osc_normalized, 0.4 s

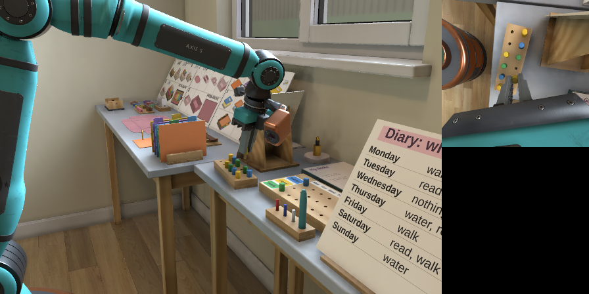R 692 -169 94, -3 27 -96, 100 10 0, 12. Camera -9 -943 404, 60 75 -28, 78 -62 -2

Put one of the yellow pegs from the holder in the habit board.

[0.003, -0.545, 0.014, 0.001, 0.002, 0.265, 0.99]
